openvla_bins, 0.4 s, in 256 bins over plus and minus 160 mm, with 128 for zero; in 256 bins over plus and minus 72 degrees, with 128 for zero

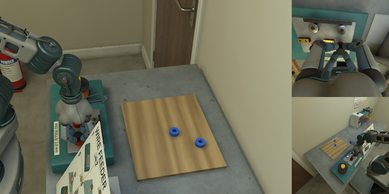R -219 121 1146, -2 74 67, -50 58 -65, 21, tips 0 -20 157, 20 0 157, 0 20 158, -20 0 157. Base. Camera 959, 2 -74 -67

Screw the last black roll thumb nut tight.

128 128 128 127 186 180 10 128 128 128 128 128 128 128 128 128 128 128 128 128 128 128
